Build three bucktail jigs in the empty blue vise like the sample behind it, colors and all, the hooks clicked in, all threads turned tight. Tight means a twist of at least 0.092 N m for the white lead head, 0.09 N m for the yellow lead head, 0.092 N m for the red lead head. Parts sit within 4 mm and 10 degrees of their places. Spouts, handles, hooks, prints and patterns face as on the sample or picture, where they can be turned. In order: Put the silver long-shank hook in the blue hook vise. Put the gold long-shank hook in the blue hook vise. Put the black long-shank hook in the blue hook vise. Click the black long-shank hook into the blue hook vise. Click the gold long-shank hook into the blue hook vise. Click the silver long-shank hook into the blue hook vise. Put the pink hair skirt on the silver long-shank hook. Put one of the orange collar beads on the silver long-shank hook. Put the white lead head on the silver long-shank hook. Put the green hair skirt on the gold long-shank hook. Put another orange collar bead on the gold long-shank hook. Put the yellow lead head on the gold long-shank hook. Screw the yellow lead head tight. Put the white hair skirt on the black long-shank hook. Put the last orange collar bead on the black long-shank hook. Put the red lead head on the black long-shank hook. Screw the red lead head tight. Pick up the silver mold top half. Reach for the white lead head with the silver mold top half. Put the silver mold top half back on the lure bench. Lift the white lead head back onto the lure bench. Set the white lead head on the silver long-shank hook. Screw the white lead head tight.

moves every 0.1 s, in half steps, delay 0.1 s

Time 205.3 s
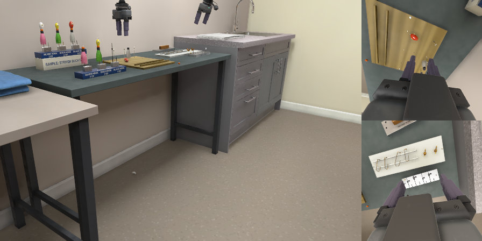C521 R535515776473594521561500579094e599387770 L422532667500600500410500545034e416444593

L510526584502516500500
L508526563502514500500
L505522542500510500500
L503518525500506500500
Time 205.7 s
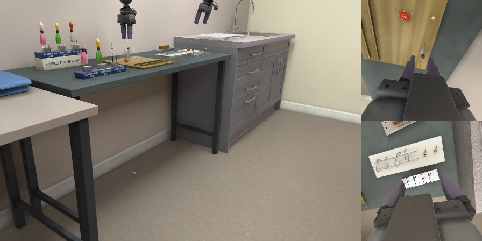C521 R535515776473594521561500579094e599387770 L424537683500600500416500555034e418447611

L502516517502504500500
hold
L502502502
hold
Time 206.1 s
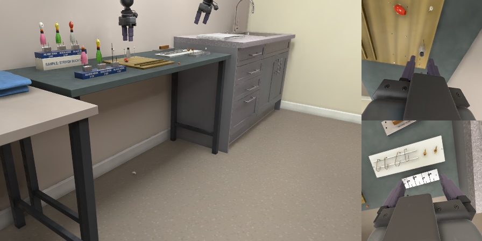C521 R535515776473594521561500579094e599387770 L425540686500600500418500557034e419447615

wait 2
L498510500
L498522500
L502534500498500502500
L500540500
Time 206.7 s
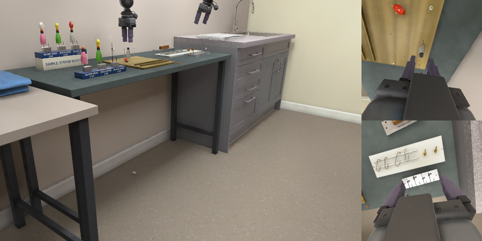C521 R535515776473594521561500579094e599387770 L424542686500600500418500557034e420448615

L500536500
L498530500
L500524500
L502518500
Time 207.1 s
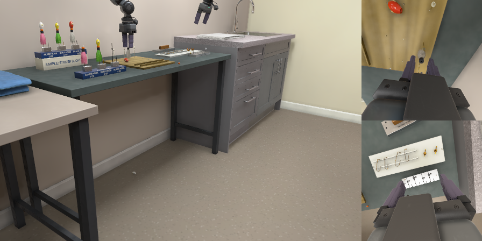C521 R535515776473594521561500579094e599387770 L424550686499600499418500557034e422449618

hold
L500502500
L498500500500500500476
hold
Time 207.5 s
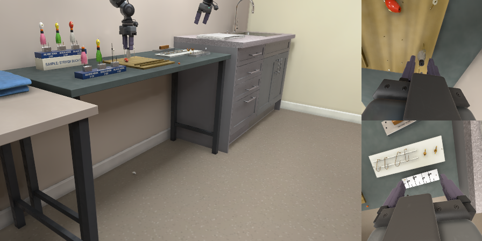C521 R535515776473594521561500579094e599387770 L425553686499600499418500557034e423449619

hold
hold
hold
hold
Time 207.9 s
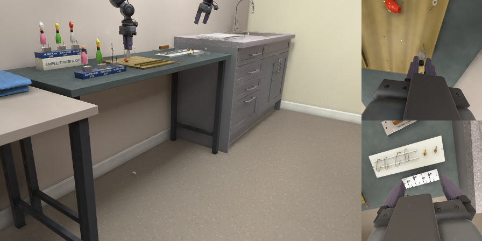C521 R535515776473594521561500579094e599387770 L424553686500600499418500557013e422449619

hold
L500500500500500500497
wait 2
L500486500
L500470500
L500444498500498500500e488496479
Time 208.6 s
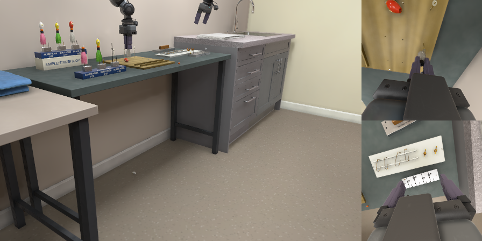C521 R535515776473594521561500579094e599387770 L424550686499600499418500557012e422449618

L499420494e485492474
L499404485500498500500e477484474
L497398477500496500500e458466476
L498400465e442448477
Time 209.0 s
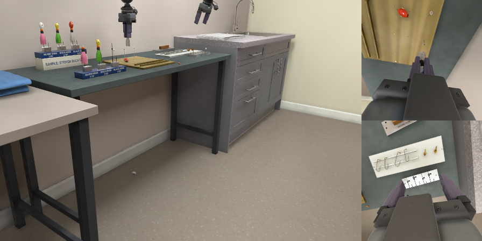C521 R535515776473594521561500579094e599387770 L424532684499600500417499555012e418447613

L498404452498496500500e432428475
L499410440498494498500e429414468
L499416432e435408461
L499422424498496500500e445408453
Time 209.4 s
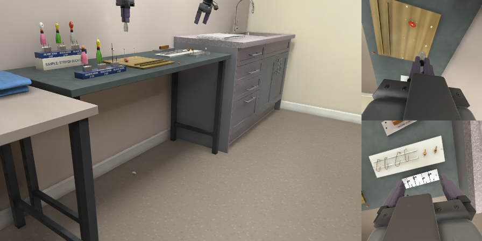C521 R535515776473594521561500579094e599387770 L424512674499600501415499552012e404432607

L498426418498496500500e455406445
L497436411498496498500e465406435
L498444407498496498500e477410427
L499450403498496498500e492416418
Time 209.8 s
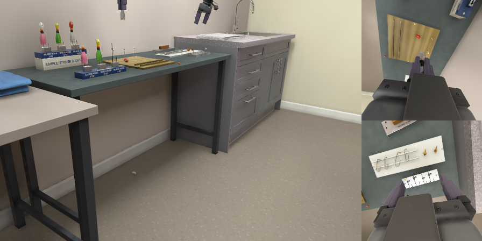C521 R535516776473594521561500579094e599387770 L423496655499600500413499550012e394412594

L499456402498496498500e509436404
L498466397498496500500e527458389
L499476393498496500500e543466381
L497488395500496500500e558464378
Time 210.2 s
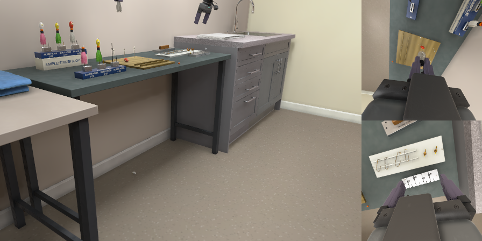C521 R535515776473594521561500579094e599387770 L423487633499600500412499548012e396398573

L497498395500496500500
L496514397498496500500
L498530399498496498500
L498550409500496498500
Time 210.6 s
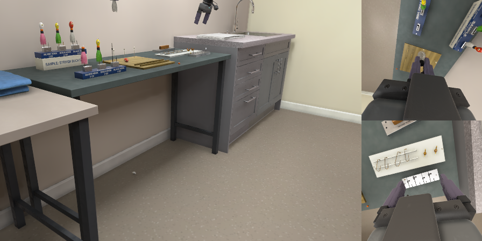C521 R535515776473594521561500579094e599387770 L422489610500600499411500545012e411390547

L497566421500496500500
L497580442
L498586463500496502500
L500572482
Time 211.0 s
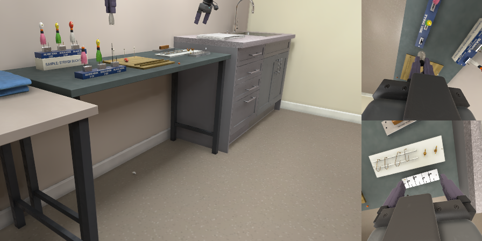C521 R535515776473594521561500579094e599387770 L422504595500600499409501542012e421386537

L499552494
L498534498
L500522500
L500512500
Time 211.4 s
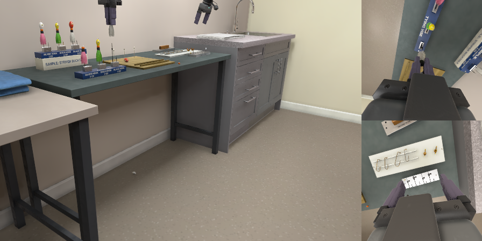C521 R535515776473594521561500579094e599387770 L422515593500600499409500541012e418391540

hold
hold
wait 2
L500510502
L500522502
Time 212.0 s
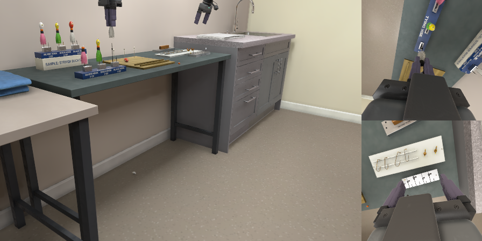C521 R535515776473594521561500579094e599387770 L422516593500600499409500541012e417391541

L500536502
L500548500
L500556502
L500558500e479532530
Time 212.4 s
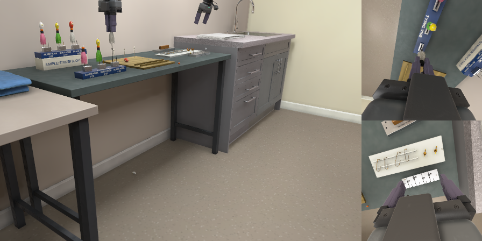C521 R535515776473594521561500579094e599387770 L421523594500600499409500541012e414396545

L500544500e482524527
L498528500
L498518500
L500514500
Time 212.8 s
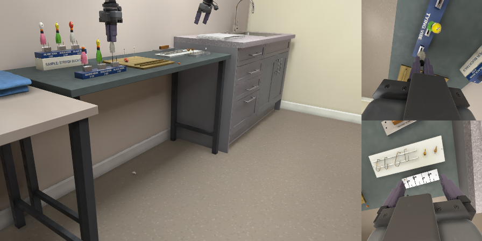C521 R535516776473594521561500579094e599387770 L421533594500600499409500541012e410402550

L502508500
hold
hold
L500510502
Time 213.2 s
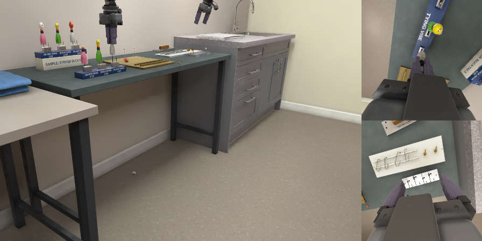C521 R535515776473594521561500579094e599387770 L421535593500600499409500541012e410403551

L500520502
L500524502
L500522502
L500514502
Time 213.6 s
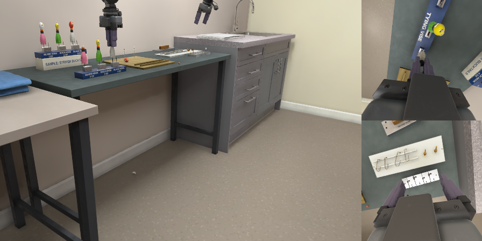C521 R535515776473594521561500579094e599387770 L421539593500600499409500541012e409405553

hold
hold
L500500502502500500520
hold
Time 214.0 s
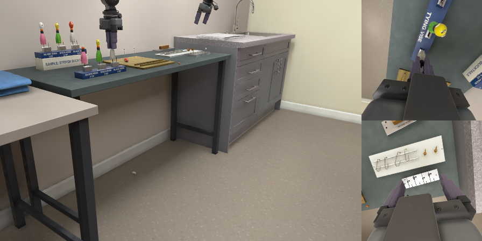C521 R535515776473594521561500579094e599387770 L421541593500600499409500541012e409407554

hold
hold
hold
hold
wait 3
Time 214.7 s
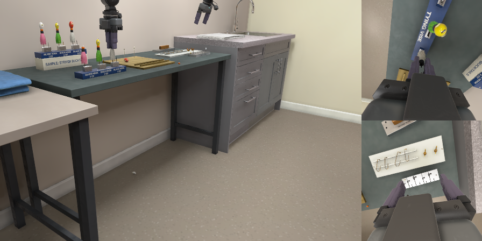C521 R535515776473594521561500579094e599387770 L421541594500600500409500541024e409407554

hold
hold
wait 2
L500488498
L504472501500500500492
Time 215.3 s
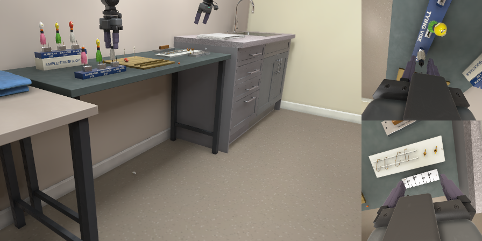C521 R535515776473594521561500579094e599387770 L421541594500600500409500541032e409406554

L512458511500496500500
L525452526500490500500
L547468545500484500500
L568490560500480500500
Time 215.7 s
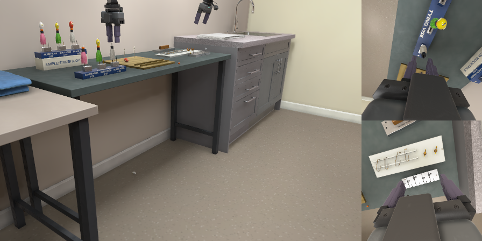C521 R535515776473594521561500579094e599387770 L424532596499600500408500538024e410402550

L578504571500478500500
L577510570500476500500
L575514568500476498500e484564572
L575516568500478498500
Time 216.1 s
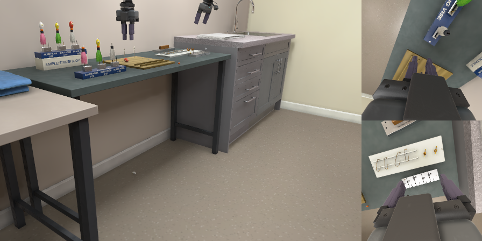C521 R535515776473594521561500579094e599387770 L440532611499600500403499522024e407412560

L575518568500478500500
L575520566500476500500
L575520566500476500500
L573520568500478500500
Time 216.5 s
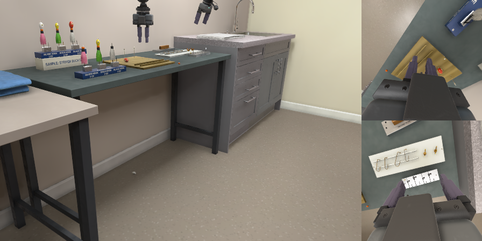C521 R535515776473594521561500579094e599387770 L457536625500600500400500505024e407428577

L575522568500478500500
L573524568500476500500
L573524566500476500500
L573526566500478500500
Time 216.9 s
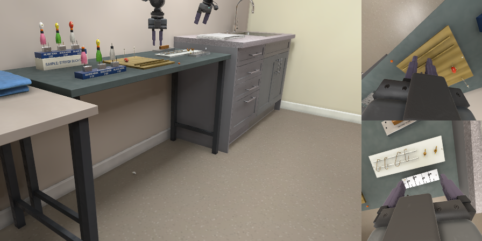C521 R535515776473594521561500579094e599387770 L473541640500600500401500487024e416445592

L573528566500478500500
L572530565500478500500
L567532560500478500500
L560532554500480500500
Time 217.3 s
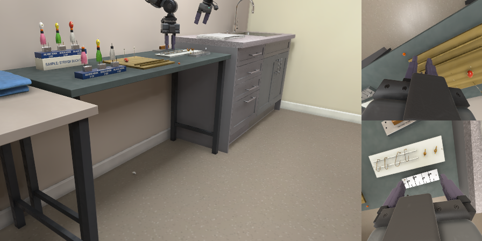C521 R535515776473594521561500579094e599387770 L489547655500600500404500470024e431457605

L545528539500486500500
L527524525500490500500
L515520516502492500500
L512516511502494498500
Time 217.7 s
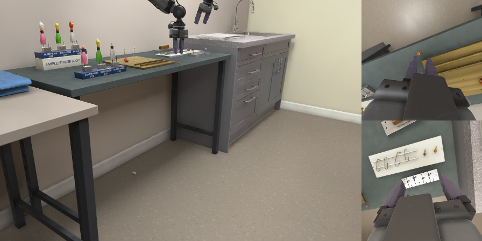C521 R535515776473594521561500579094e599387770 L499554664500600499409500459024e442461614

L507508506
L500502500500500500500
L498500500
L500500500
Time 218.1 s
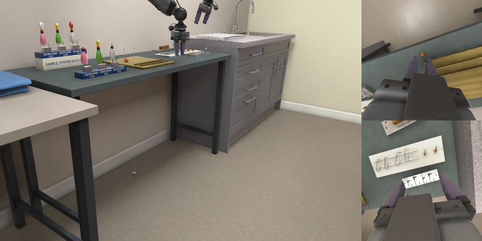C521 R535515776473594521561500579094e599387770 L501556665500600500410500457024e443462615

hold
hold
L500510500
L500522500
L500532500
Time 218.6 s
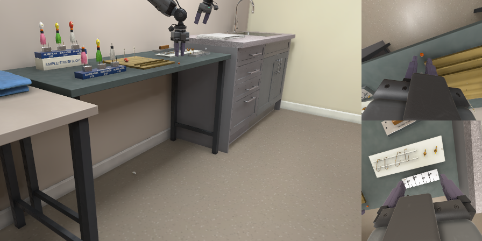C521 R535515776473594521561500579094e599387770 L501557665500600500410500457024e443462615

L498538502
L498538502
L498530500
L500522500
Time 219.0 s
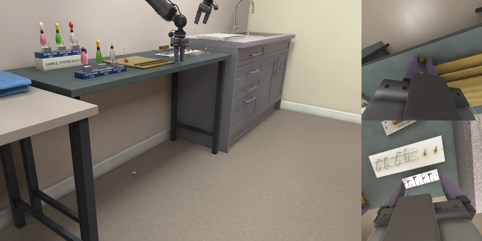C521 R535515776473594521561500579094e599387770 L501565666500600500410500457024e445462619

L500518500
L500510500
hold
L500500500500500500485
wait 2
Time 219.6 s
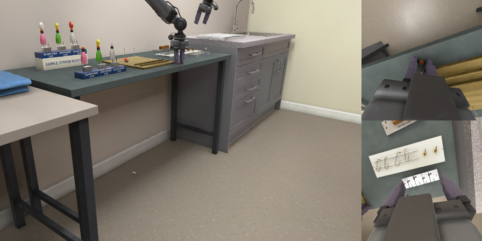C521 R535515776473594521561500579094e599387770 L501568666500600500410500457024e446462620

hold
hold
hold
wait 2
L500488500
